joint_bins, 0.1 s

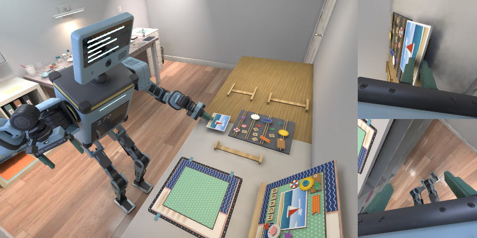R joints 137 89 -64 140 -61 103 -92, 302 -338 246, 22 13 -97, -48 -85 -22, 110. L joints 26 39 0 128 6 -61 -52, 535 395 27, 88 17 -44, -43 -9 -90, 14. Torso joints 362. Base. Camera 985 -454 819, -50 60 -63, 80 60 -7

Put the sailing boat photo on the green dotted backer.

128 128 128 128 128 128 128 255 127 128 128 128 128 129 128 20 128 128 128 128
